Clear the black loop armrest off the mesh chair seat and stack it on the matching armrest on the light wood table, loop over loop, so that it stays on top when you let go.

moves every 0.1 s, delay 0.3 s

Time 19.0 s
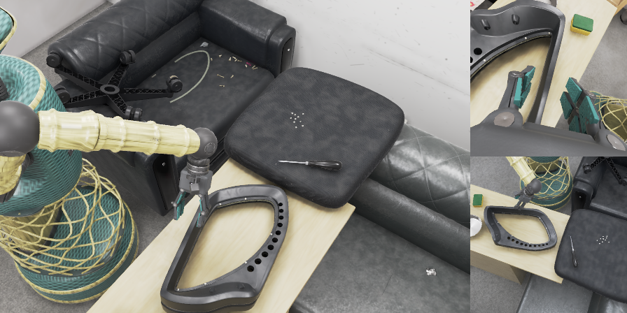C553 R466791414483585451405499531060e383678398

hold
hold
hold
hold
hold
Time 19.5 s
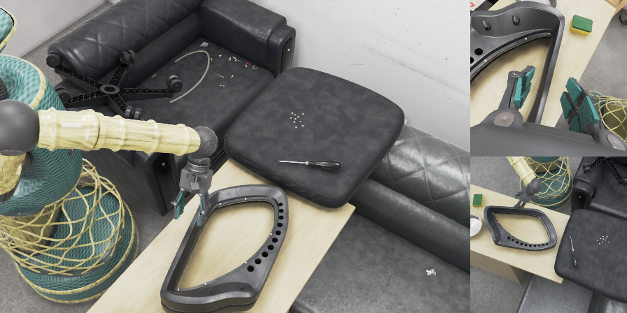C553 R466792413483585451405499531060e383678399

hold
hold
hold
hold
hold
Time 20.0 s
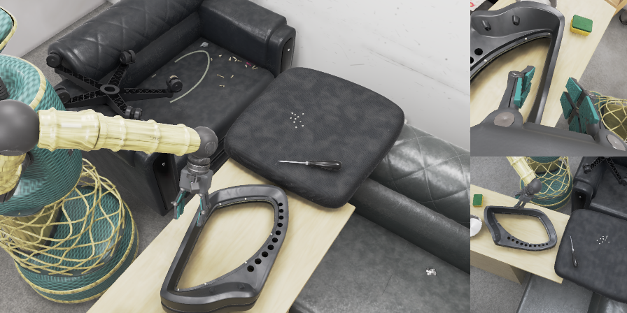C553 R466792413483585451405499531060e383678399

done
